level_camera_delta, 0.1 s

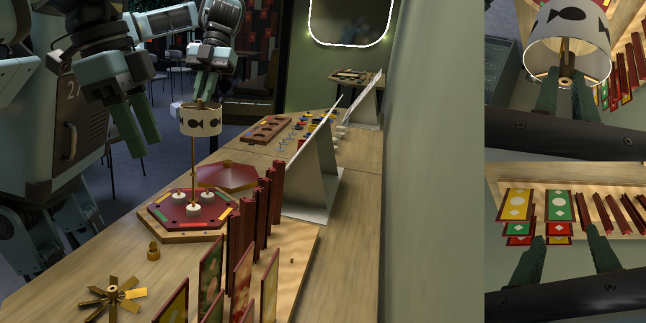R -127 155 450, 33 94 -3, 8 0 100, 48. L -89 165 809, -20 87 -46, 91 -1 -41, 16. Base. Camera 468, 2 37 93, 100 -4 0

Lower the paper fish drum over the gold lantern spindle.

R500500500 L497501497500500500484 B500500500
